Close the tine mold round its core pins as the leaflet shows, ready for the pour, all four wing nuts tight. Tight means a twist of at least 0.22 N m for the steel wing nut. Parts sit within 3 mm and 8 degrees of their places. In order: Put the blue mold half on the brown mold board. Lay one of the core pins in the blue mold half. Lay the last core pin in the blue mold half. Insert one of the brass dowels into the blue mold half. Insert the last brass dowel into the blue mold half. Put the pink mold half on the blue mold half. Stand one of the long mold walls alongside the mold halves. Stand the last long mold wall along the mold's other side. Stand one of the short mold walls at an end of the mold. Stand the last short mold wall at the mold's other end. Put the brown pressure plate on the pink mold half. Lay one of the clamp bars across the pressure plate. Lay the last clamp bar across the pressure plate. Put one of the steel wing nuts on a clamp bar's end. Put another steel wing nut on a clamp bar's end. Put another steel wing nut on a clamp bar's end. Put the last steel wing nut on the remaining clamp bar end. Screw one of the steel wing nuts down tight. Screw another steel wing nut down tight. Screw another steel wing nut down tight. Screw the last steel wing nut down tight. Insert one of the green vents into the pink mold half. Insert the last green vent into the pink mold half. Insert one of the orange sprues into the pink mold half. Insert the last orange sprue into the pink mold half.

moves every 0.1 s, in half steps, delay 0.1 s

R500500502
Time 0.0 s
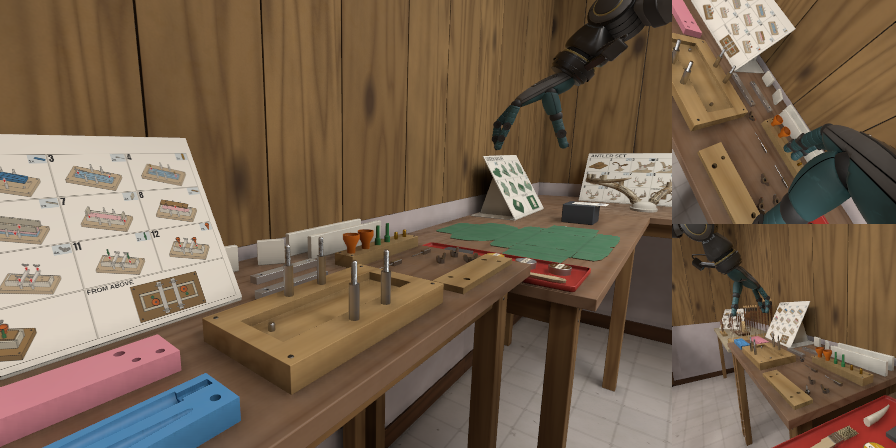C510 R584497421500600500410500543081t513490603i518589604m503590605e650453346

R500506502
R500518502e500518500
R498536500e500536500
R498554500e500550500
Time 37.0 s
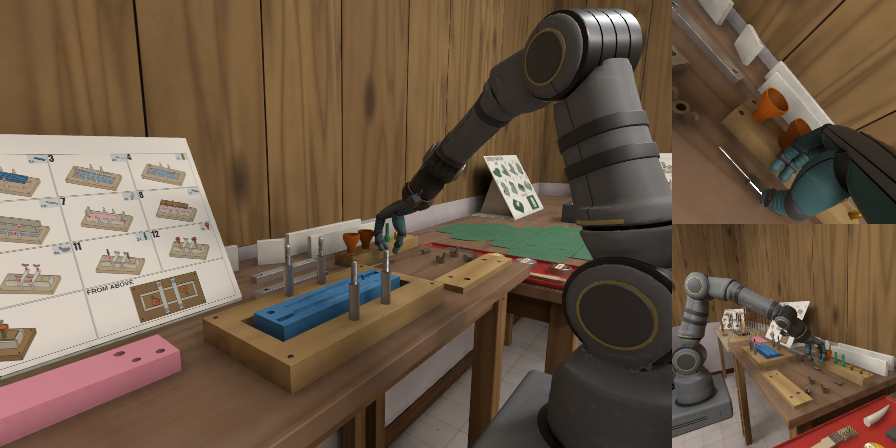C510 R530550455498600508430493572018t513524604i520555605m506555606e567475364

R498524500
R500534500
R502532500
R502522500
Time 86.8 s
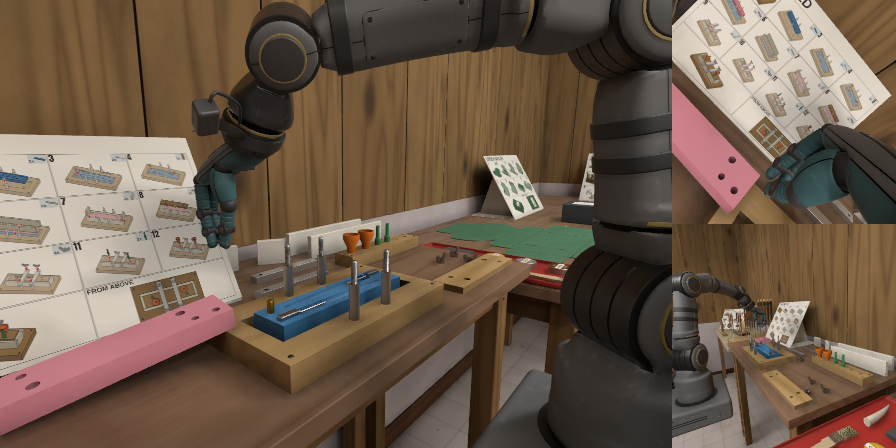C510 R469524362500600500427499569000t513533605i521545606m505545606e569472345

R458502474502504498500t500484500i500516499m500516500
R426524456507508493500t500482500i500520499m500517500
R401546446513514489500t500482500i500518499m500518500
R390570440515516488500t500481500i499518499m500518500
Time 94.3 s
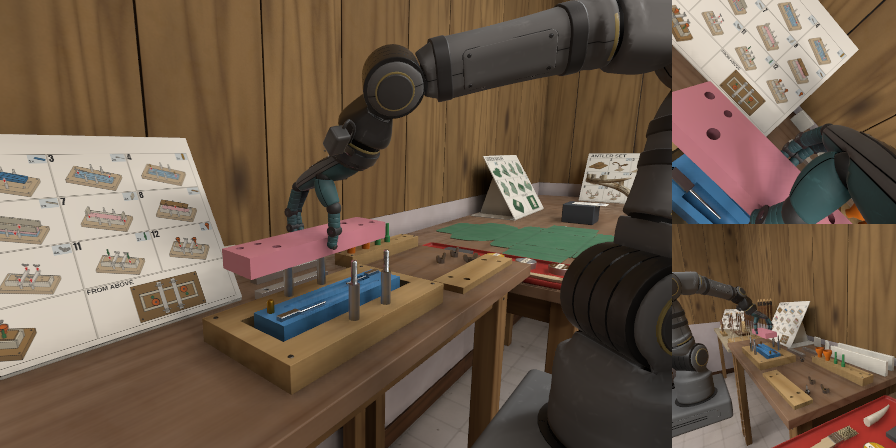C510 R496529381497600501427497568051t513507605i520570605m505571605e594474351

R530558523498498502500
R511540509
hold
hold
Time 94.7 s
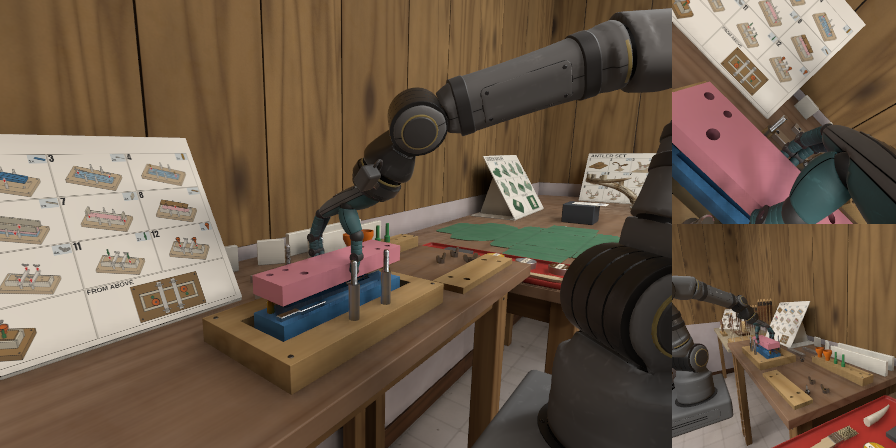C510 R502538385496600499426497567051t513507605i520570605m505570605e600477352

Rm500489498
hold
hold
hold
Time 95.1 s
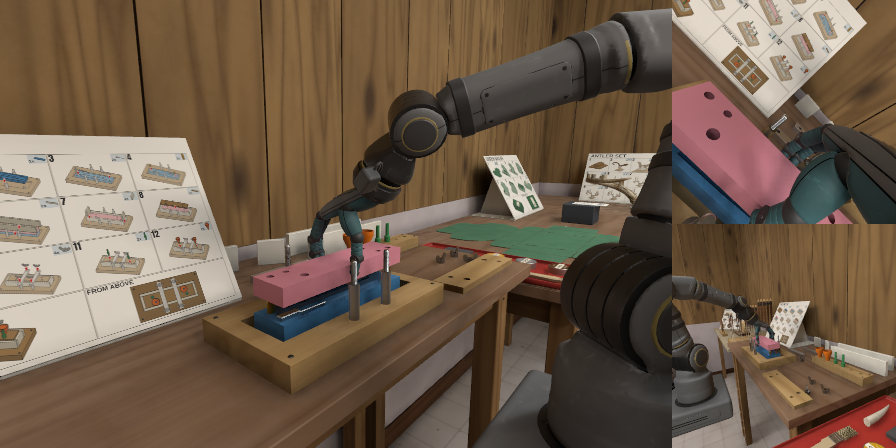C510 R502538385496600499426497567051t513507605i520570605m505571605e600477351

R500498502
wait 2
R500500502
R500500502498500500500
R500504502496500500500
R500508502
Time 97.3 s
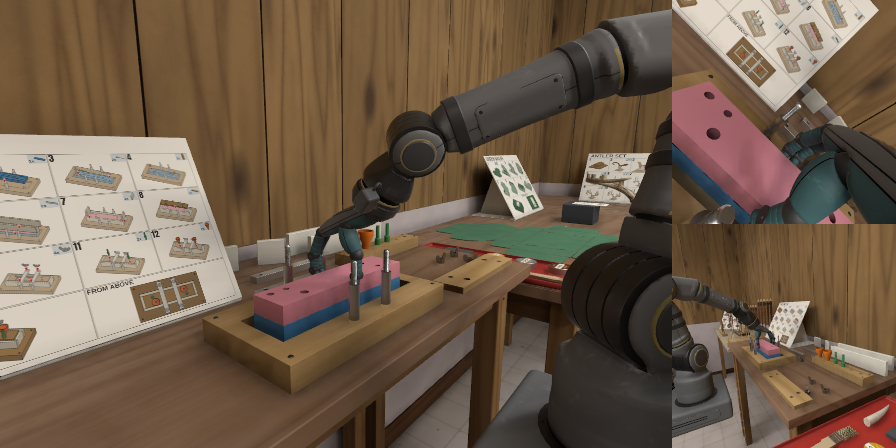C510 R502544385496600498426499567051t513507605i520570605m505571605e598476351

hold
R500498502
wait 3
R500500502t501517498i500491499m500492499
Rt500505500i500497500m500498500
Rt500499500i500501500m500501500
Rt500499500i500501500m500501500
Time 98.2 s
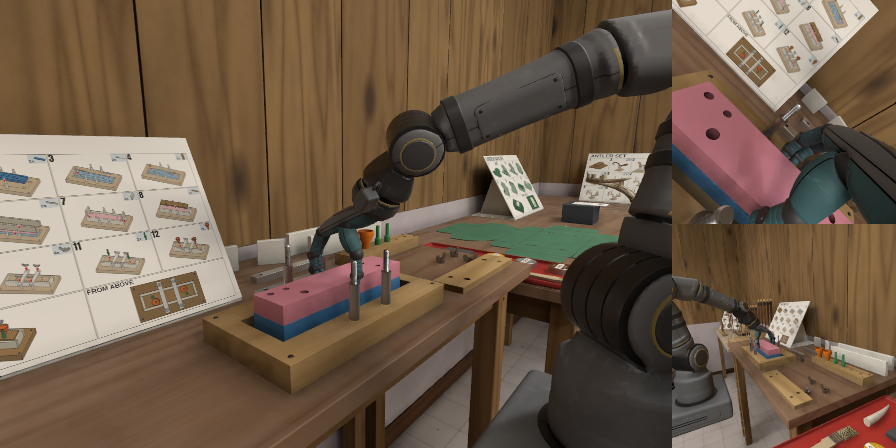C510 R502544385496600498426499567053t513506605i520571605m505571605e598476351

Rt500499500i500502500m500502500
Rt500499500i500502500m500502500
Rt500495500i500506500m500506500
Rt500493500i500507500m500507500
Rt500495500
Rt500498500
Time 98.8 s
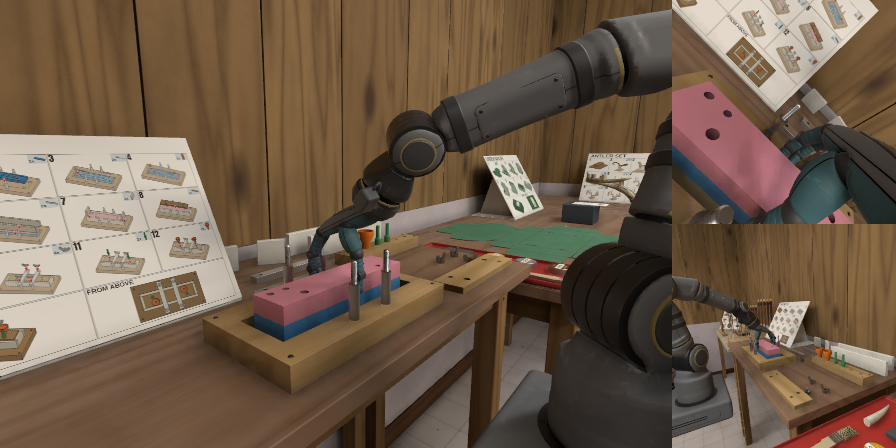C510 R502544385496600498426498567068t513498605i520579606m505579605e598476351

R500496502
R500484500
R500464500
R500434500
R500414502
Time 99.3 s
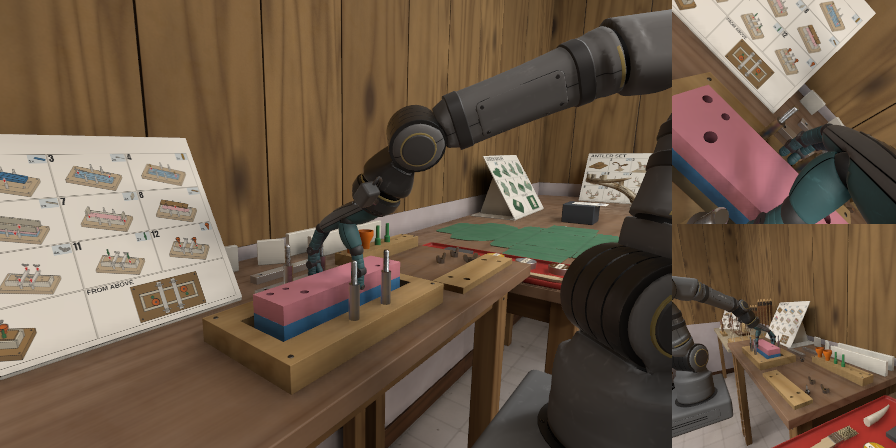C510 R502542385496600498426498567070t513498605i520580605m505580605e599476351

R500414502
R500432502
R500460500
hold
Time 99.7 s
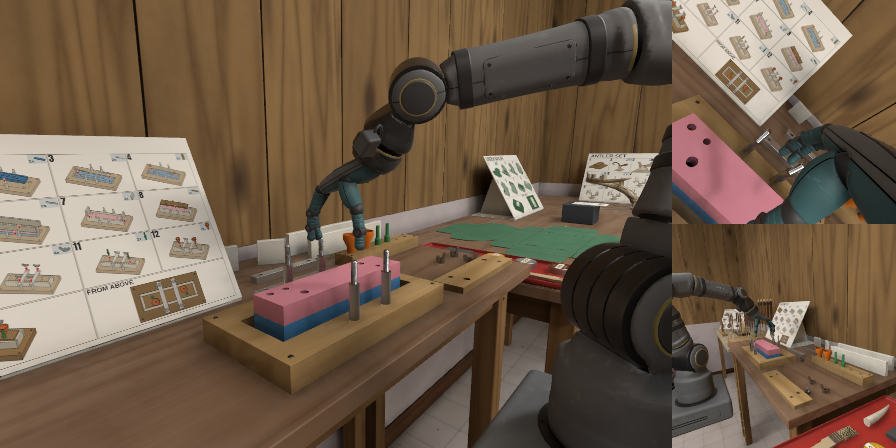C510 R502528385496600498426498567070t513498605i520580605m505580605e601477352

hold
R498498502
hold
hold
R500500502 B500499500
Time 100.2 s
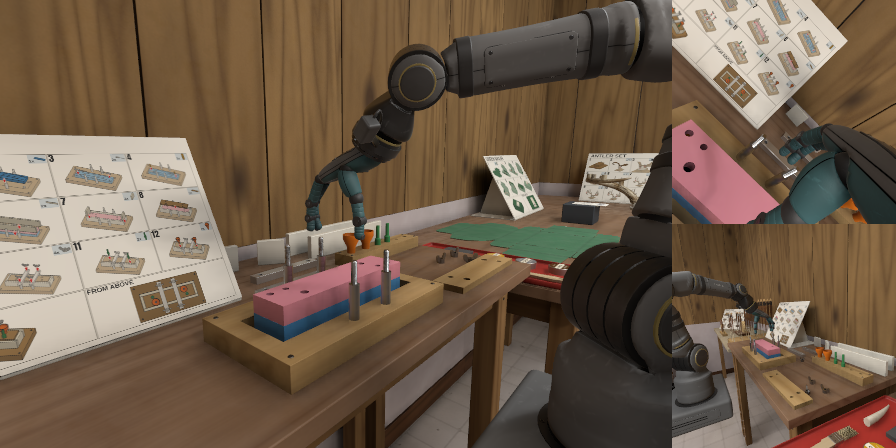C510 R502525385496600498426498567070t513498605i520580605m505580605e601477352

B503490500
B507475500
B512461500
R503500508 B515451500
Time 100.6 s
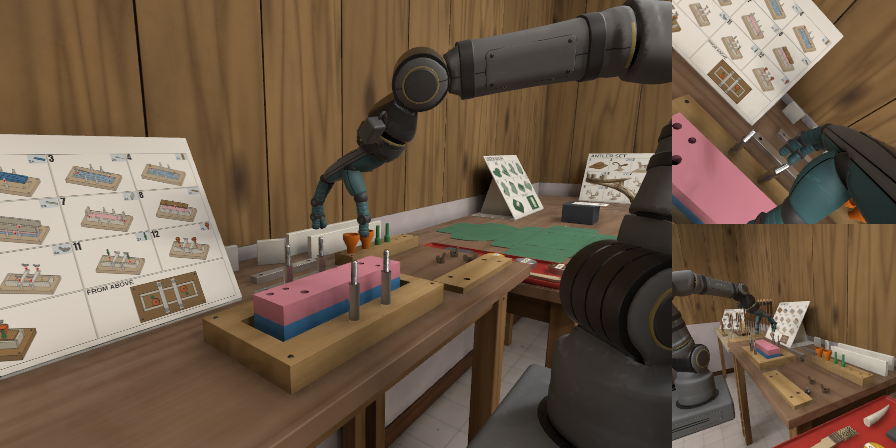C510 R505525390496600498426498567070t513498605i520580605m505580605e603477356

B516448500
B514451500
B512461500
B508475501
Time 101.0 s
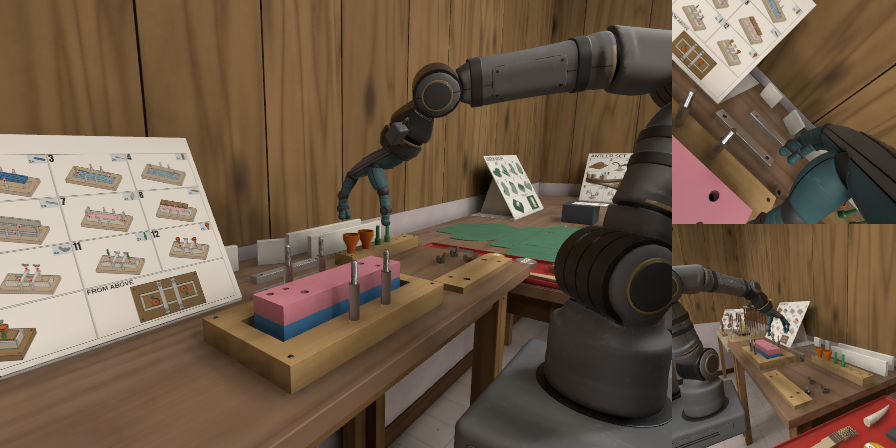C510 R514526410496600498426499567070t513498605i520580605m505580605e613477375

hold
hold
hold
hold
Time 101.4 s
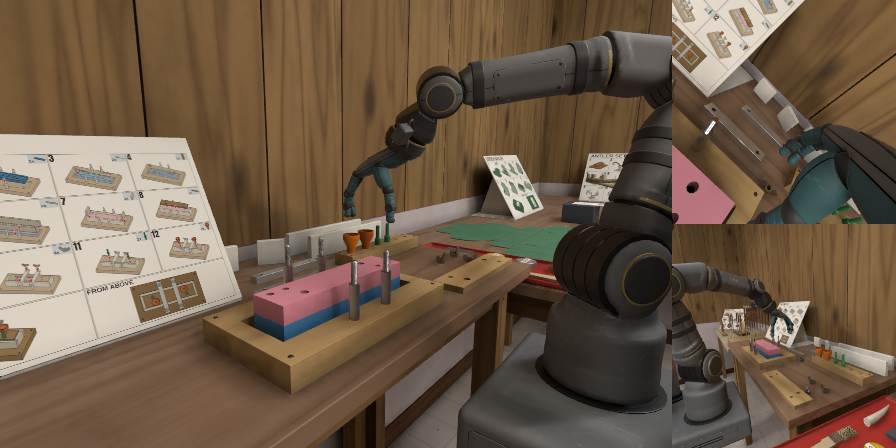C510 R516525414496600498426498567070t513498605i520580605m505580605e615477381

hold
hold
R498500522t500501500i500499500m500498500
R495502546t500507500i500493500m500493500
R494506580500500498500t500512500i500489500m500488500
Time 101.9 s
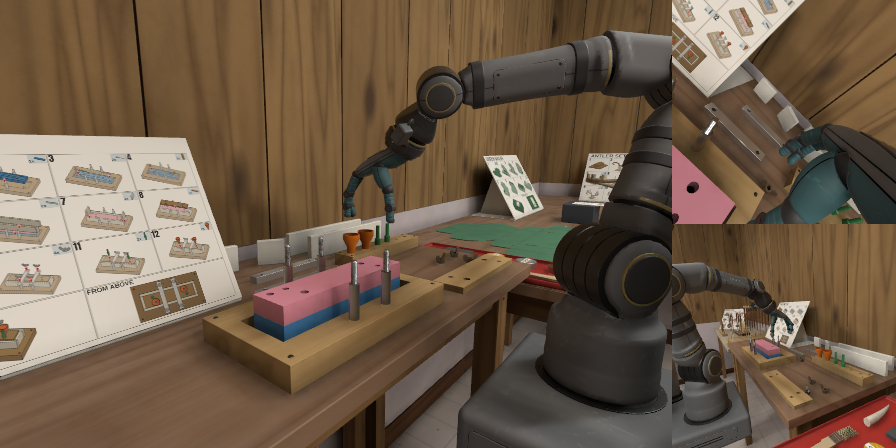C510 R516526414496600498426498567070t513498605i520580605m505580605e615477381

R491512606502500496500t500511500i500489500m500488500
R489514628502500496500t500511500i500489500m500488500
R490514636502500496500t500510500i500488500m500489500
R491510628502500496500t500510500i500495500m500495500
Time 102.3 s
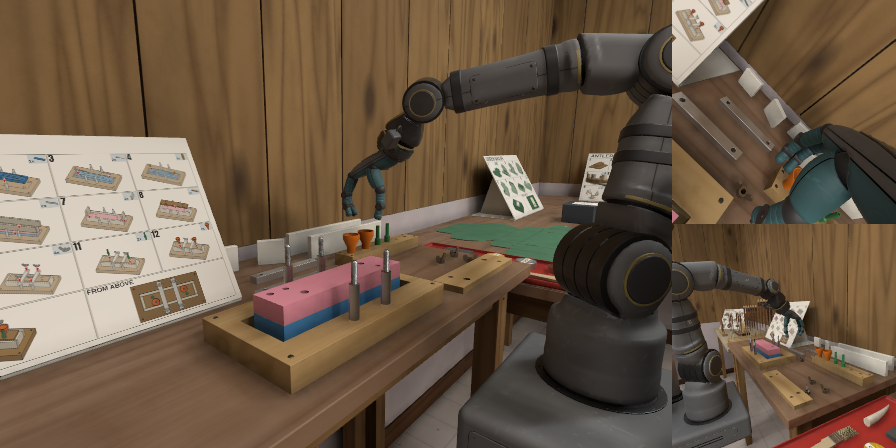C510 R514527431498600498426500567044t513510605i520567606m505566605e607475383

R492508614504502496500t500501500i500497500m500498500
R494504602t501507499i499494499m500495499
R494500598t500503500i500497500m500498500
R492498600504500500500t501510498i500495499m500496499
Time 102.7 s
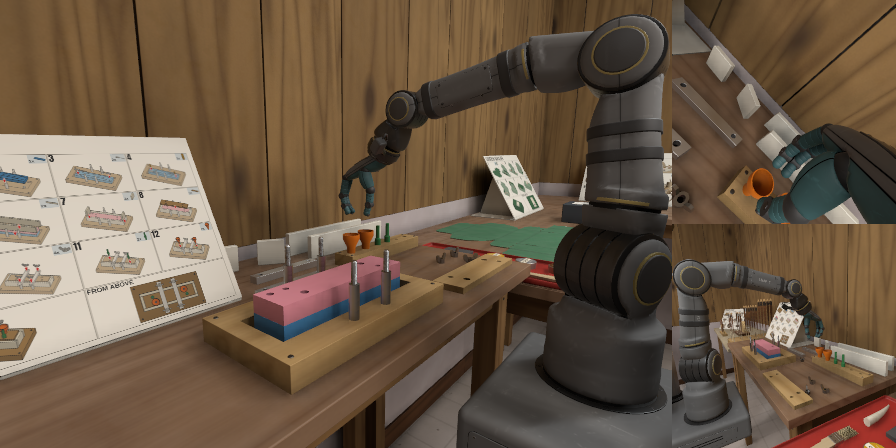C510 R513529451500600498426501567029t513518605i520559605m505559605e591472383

R489500605t499500500i500501500m500501500
R488510619
R487518629t499497501
R487530623
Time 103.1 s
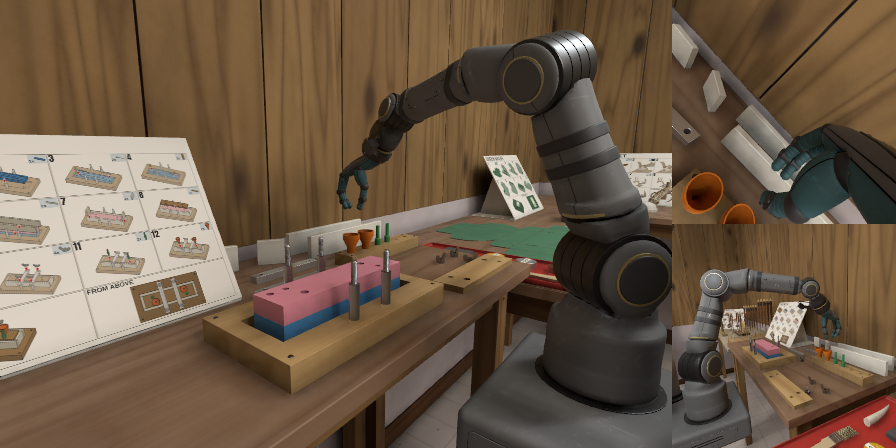C510 R511529469501600500426501568023t513522604i520557605m505558605e565478383

R487540603
R493546566
R497544534
R499530512
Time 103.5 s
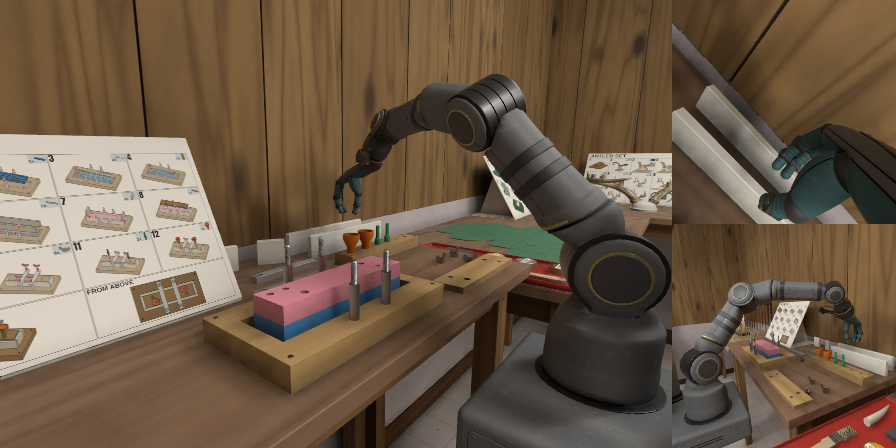C510 R510535488501600499426501567025t512521605i520558605m505558605e555488398

hold
R500504500
hold
hold
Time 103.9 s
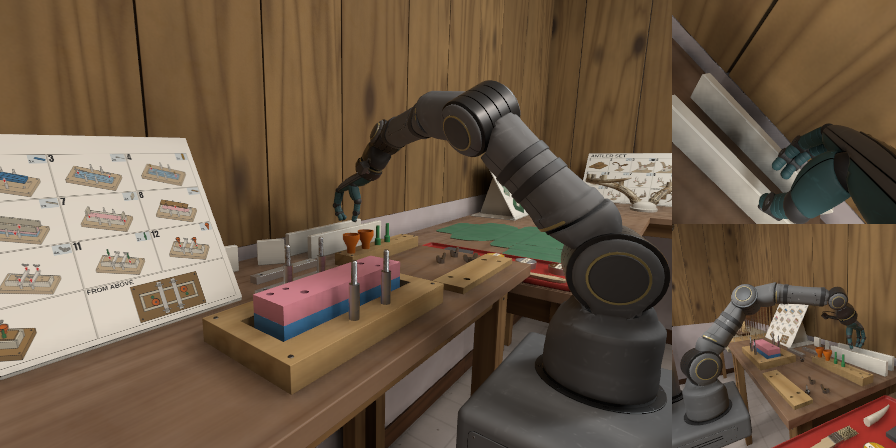C510 R509539489500600500426500568025t512521605i520558605m505558605e555489399

hold
hold
R500512500
R500524500
R500534500
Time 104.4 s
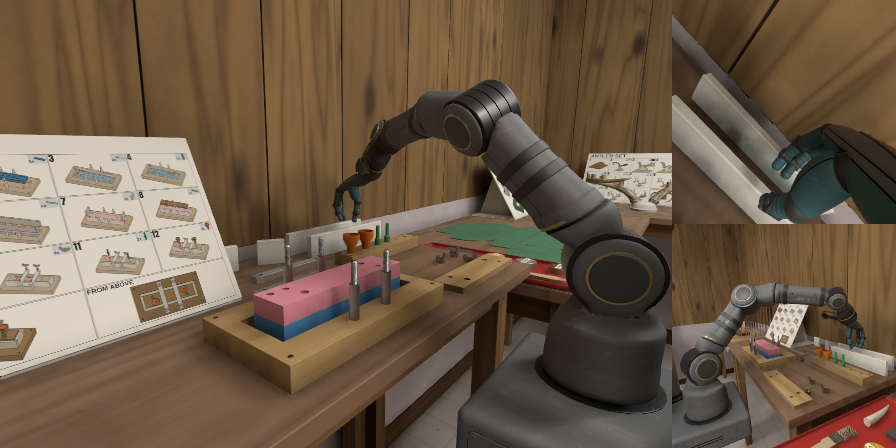C510 R509540489500600500426500567025t512521605i520558605m505558605e555489399

R502534502
R502524502
hold
R500502500
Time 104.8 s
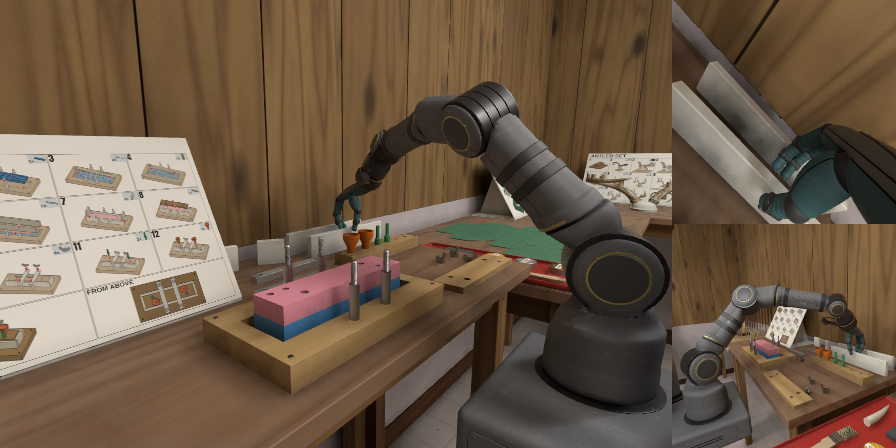C510 R509545489500600500426500567025t512521605i520558605m505558605e554489400

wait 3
Rt500504499i500498500m500498500
Rt500506499i500496500m500496500
Rt500506500i500496500
Ri500496500m500496500
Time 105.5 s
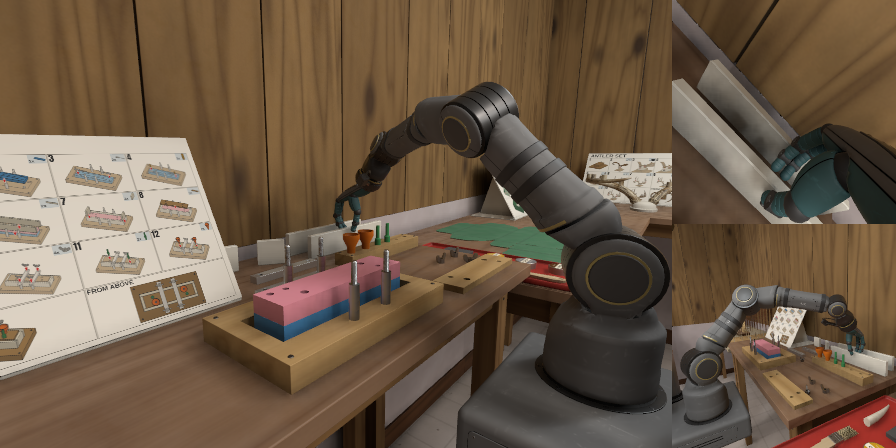C510 R509546489500600500426500567018t512525604i520555605m505556605e554489400

Rt500503500i500496500m500496500
Rt500504500i500496500m500496500
Rt500504500i500495500m500496500
Rt500502500i500495500m500496500
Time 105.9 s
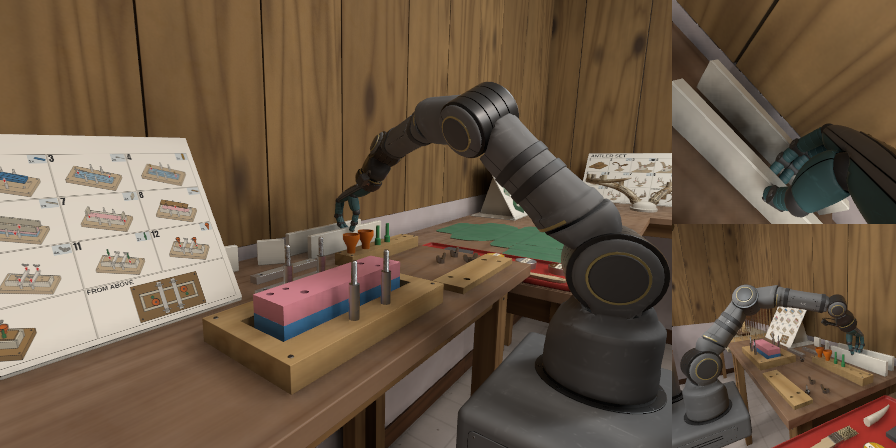C510 R509546489500600500426500567010t513528605i520551605m505551605e554489400

Rt500503499i500499500m500499500
Rt501510496i499497498m500497498
Rt502517494i499494497m499495497
Rt502517493i499492496m499493496
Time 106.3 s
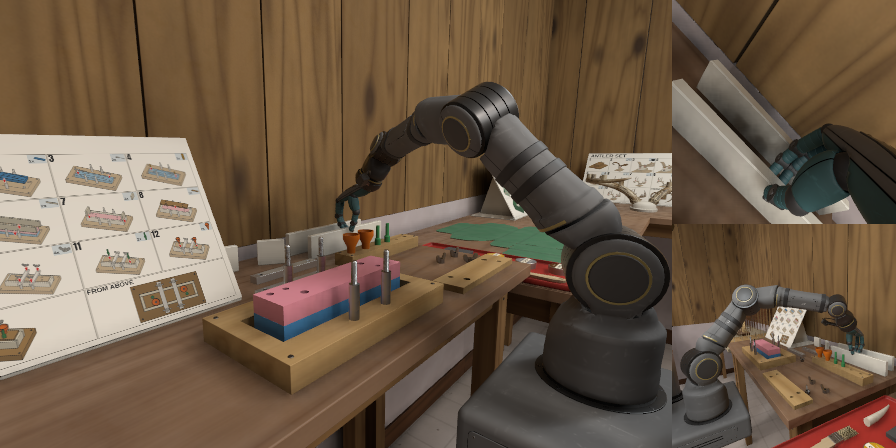C510 R509546489500600500426500567008t513530604i520550605m506550605e554489400

Rt502516494i499491497
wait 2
Rm500493497
hold
R500494500
R500490500
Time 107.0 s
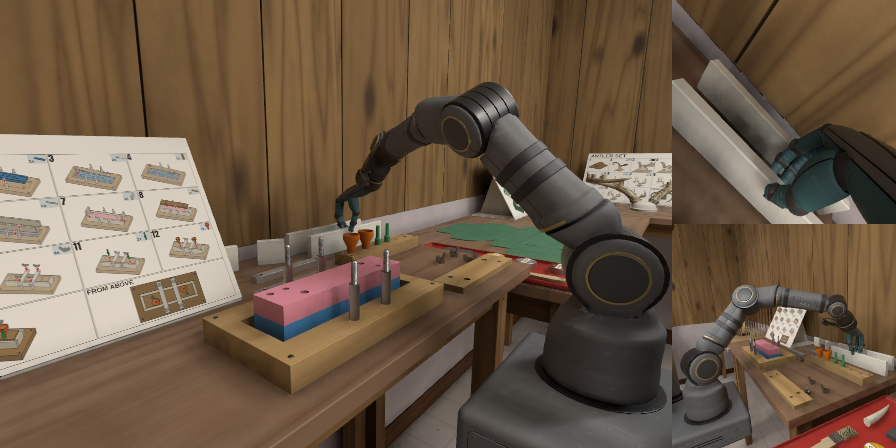C510 R509546489500600500426500568007t513530604i521550605m505550605e554489400

R500484500
R500482500
R500484500
hold
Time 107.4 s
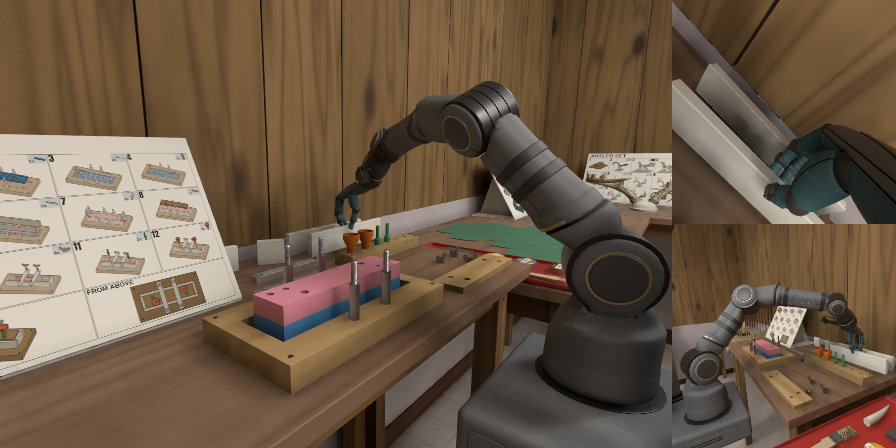C510 R509544489500600500426500568007t513530604i521550605m505550605e554489399

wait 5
R502500500
hold
R502498500
hold
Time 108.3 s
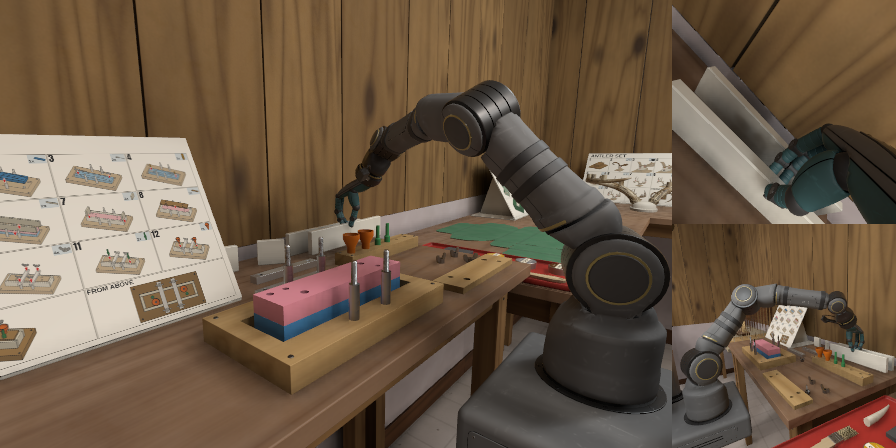C510 R509543489500600500426500567007t513530604i521550605m505550605e555489399

hold
R502480498
R501458492
R501434466
R503424436e524462442
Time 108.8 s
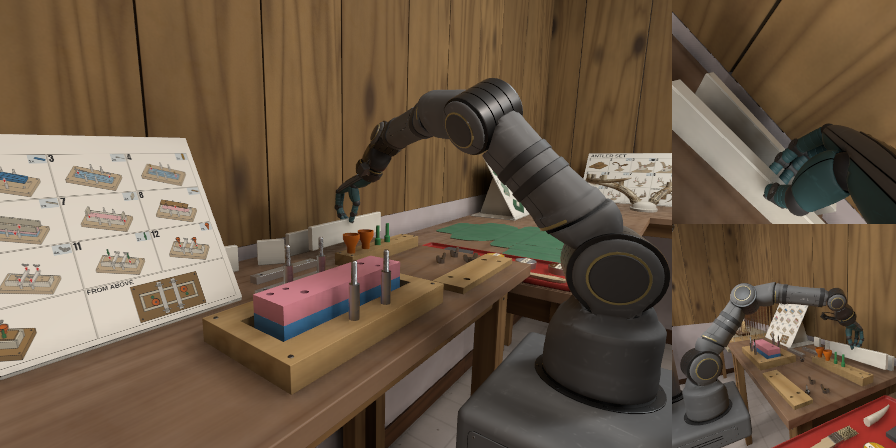C510 R509539488500600500426500567007t513530604i521550605m505550605e555488399

R504426402
R506434382
R511446376
R514456379
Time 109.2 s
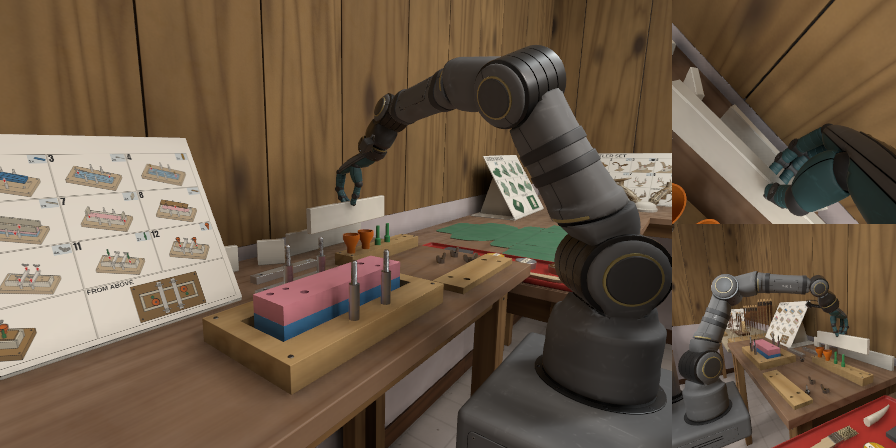C510 R510526471500600501426499568007t513530604i521550605m505550605e562480386

R518470387496500498500e662462491
R517478395e672480528
R516476401498498500500e653500536
R517468393e625510519
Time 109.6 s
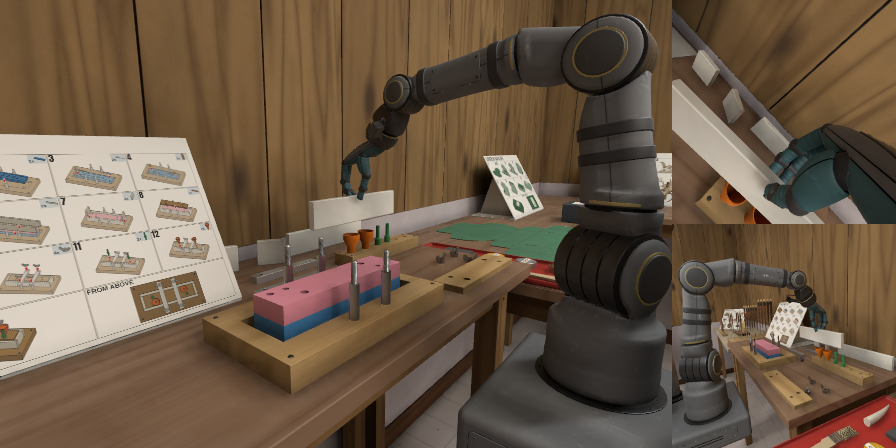C510 R513521452501600499426501568007t513530604i521550605m505550605e587472382

R517466377e600516500
R510468364e577514490
R498474359e554512487
R480482361i497491496e524504486
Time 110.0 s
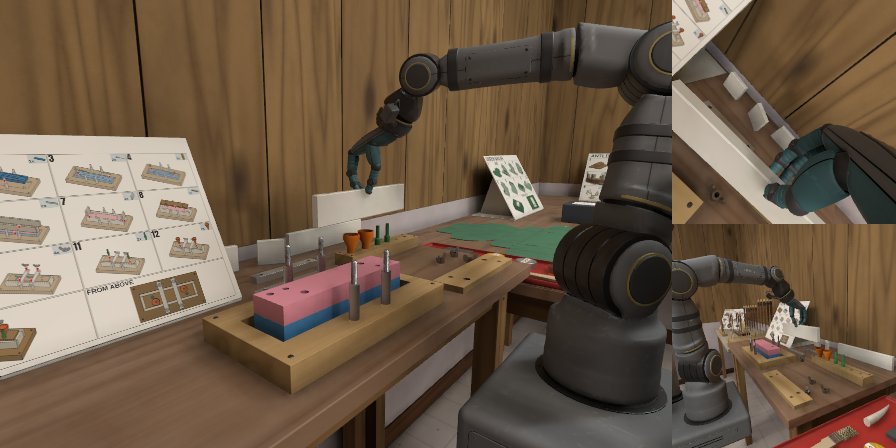C510 R515516430500600500426500567007t513530604i521550605m505550605e607475384

R462490365e495498487
R443500371e467490487
R428512380e445486484
R421528393e433484483
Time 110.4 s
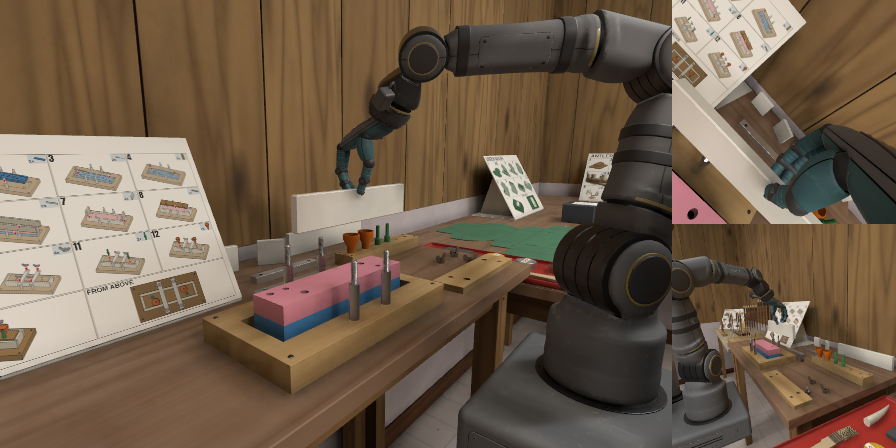C510 R509514407500600500426500567007t513530604i519550605m505550605e608475381

R423546410500500500500
R442556438
R465558464
R485542486
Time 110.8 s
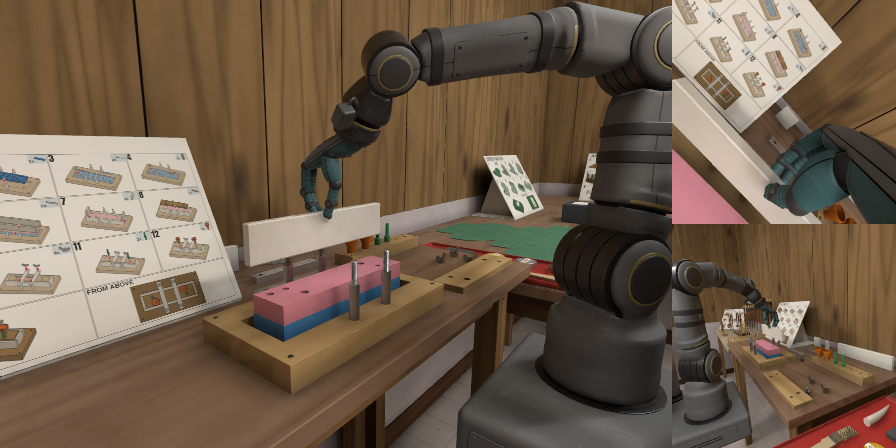C510 R496522392500600501426500567007t513530604i519550605m505550605e597472378

R496522498
hold
hold
hold
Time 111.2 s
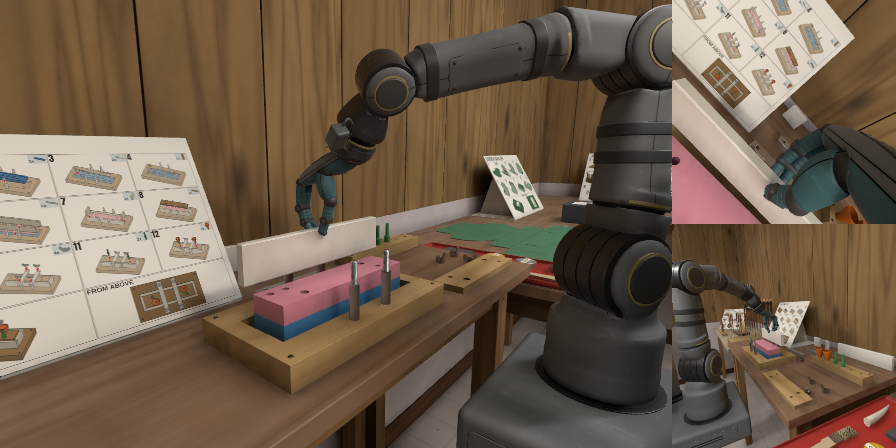C510 R495527391500600500426500567007t513530604i519550605m505550605e595472377

hold
hold
R500498504
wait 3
R494502497
R491506493500498500500
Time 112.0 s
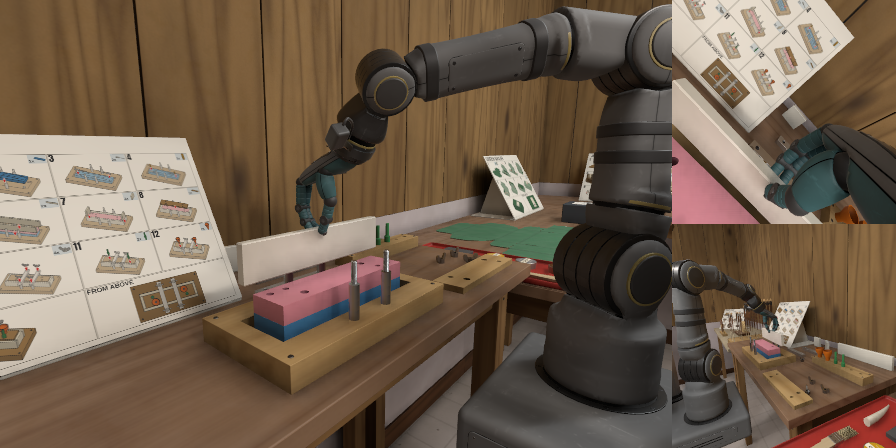C510 R495527391500600500426500567007t513530604i519550605m505550605e595472377

R493520493
R498534496
R502542498
R504542498
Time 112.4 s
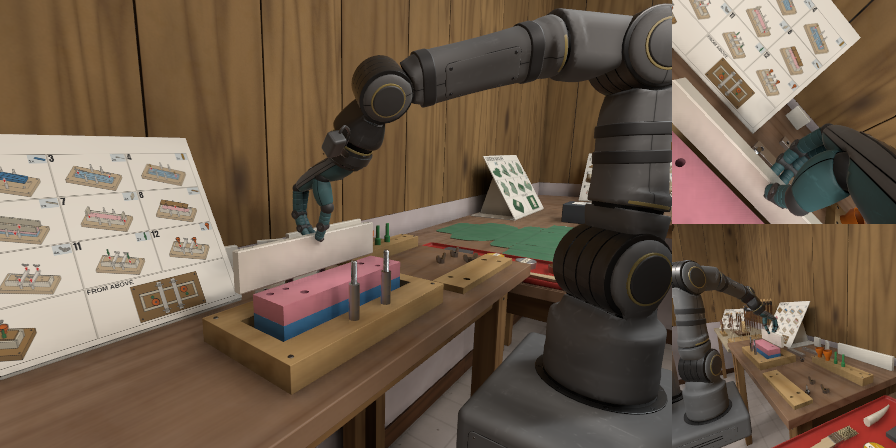C510 R494530390500600500425500567007t513530604i519550605m505550605e593472377

R504536498
R504530500
R502522502t501515494i500491497
R500516502
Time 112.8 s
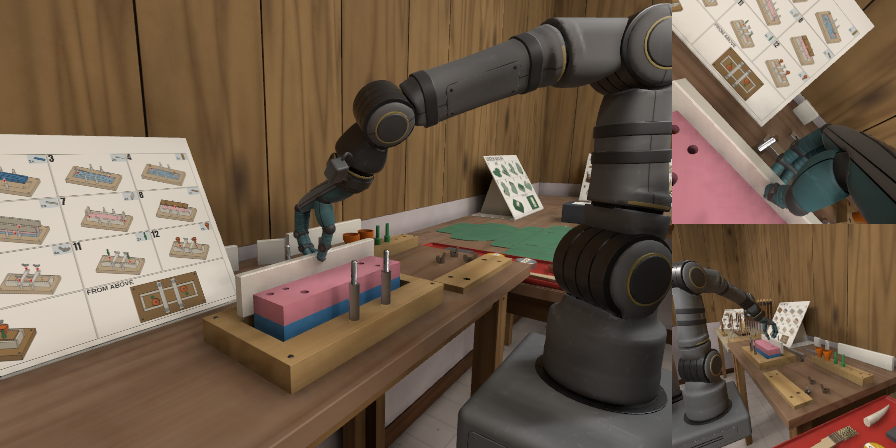C510 R495537390500600500425500567007t513530604i519550605m505550605e593472377

R502510504
R505504507
R507500511
R507500511
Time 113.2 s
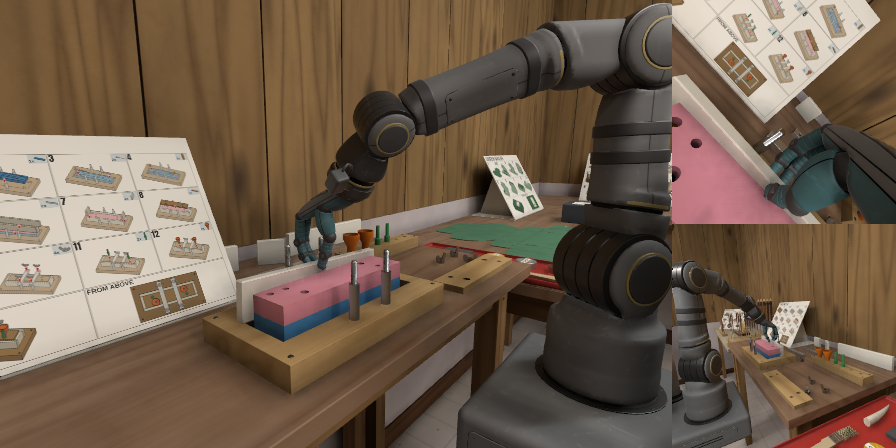C510 R495539390500600500426500567007t513530604i520550605m505550605e592472377

hold
R502502502
R500504500
R498504500
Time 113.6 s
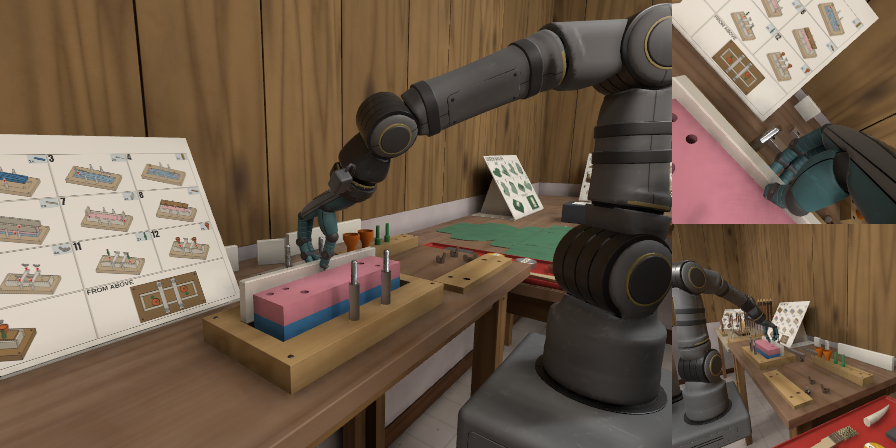C510 R496539391500600500425500567007t513531604i521550605m505550605e593472377

R498502500
hold
hold
R500500500t500512496i498493498m500495498
Rt500504499i499498499m500498499
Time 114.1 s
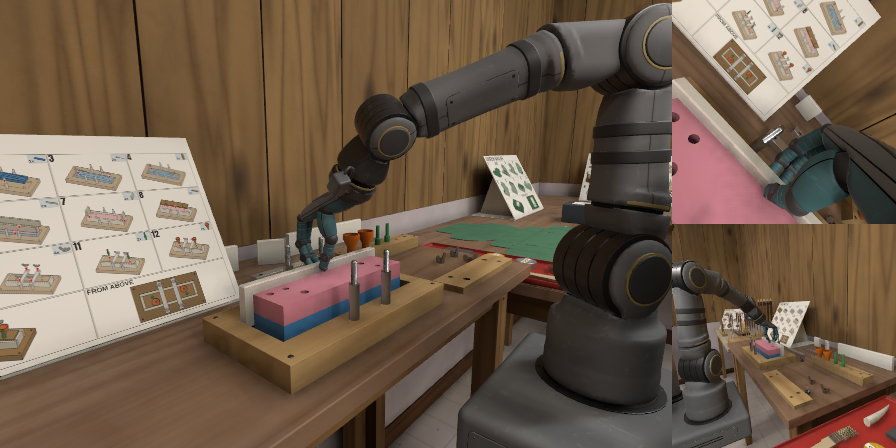C510 R495540390500600500426500567007t513530604i521550605m505550605e592472377

Rt500499500i500501500m500501500
Rt500499500m500501500
Rt500499500i501502500m500502500
Rt500496500i500503500m500503500
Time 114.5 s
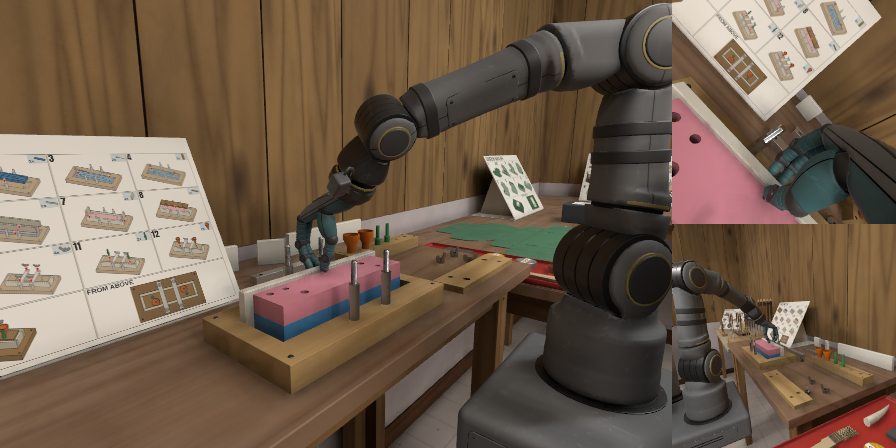C510 R495540390500600500425500567010t513529604i520551605m506551605e592472377

Rt500492500i500506500m500506500
hold
hold
hold
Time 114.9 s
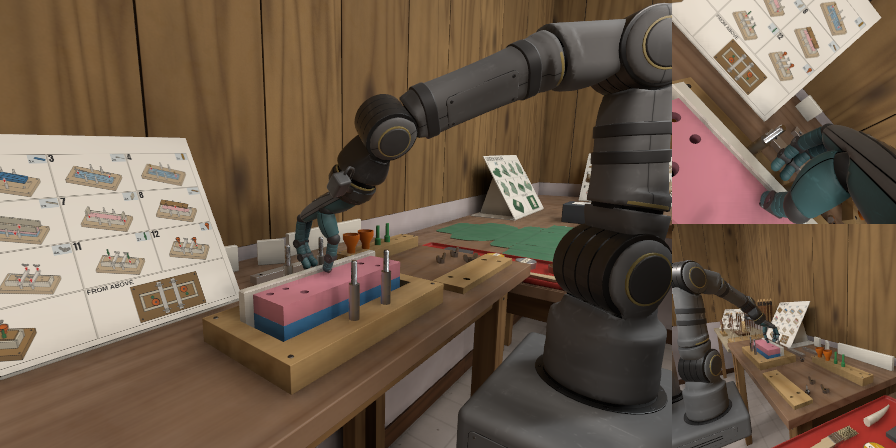C510 R495540390500600500425500567022t513522604i520557605m506557605e592472377

R500496502
R500480502
R498460504
R489446513
R473444529
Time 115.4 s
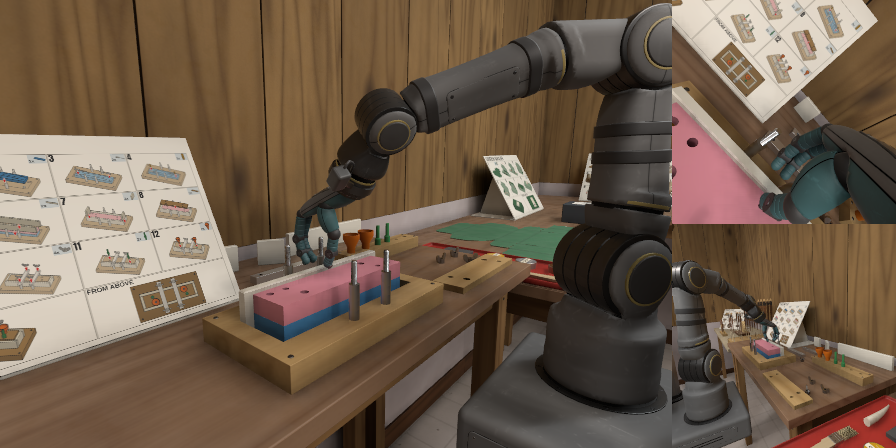C510 R495537390500600500425500567024t513521604i520557605m506558605e593472377

R448456557
R427470583
R416488608
R419498622
